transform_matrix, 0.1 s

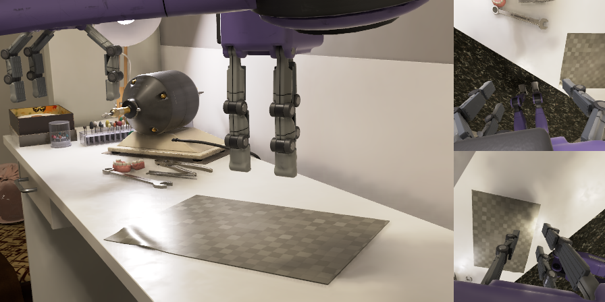R 401 -452 884, -1 1 -100, -97 23 1, 44. L 553 -107 915, 0 0 -100, 0 -100 0, 128. Camera -235 -610 1025, 93 31 -21, 31 -95 -4
right matrix: -0.232 -0.973 -0.008 0.401 -0.973 0.232 0.007 -0.452 -0.005 0.009 -1.000 0.884; gripper: 0.044
left matrix: 1.000 0.002 0.000 0.553 0.002 -1.000 0.000 -0.107 0.000 0.000 -1.000 0.915; gripper: 0.128

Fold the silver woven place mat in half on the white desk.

right matrix: 0.141 -0.990 -0.001 0.420 -0.990 -0.141 0.001 -0.468 -0.001 0.001 -1.000 0.877; gripper: 0.036
left matrix: 1.000 0.002 -0.001 0.553 0.002 -1.000 0.000 -0.107 -0.001 0.000 -1.000 0.915
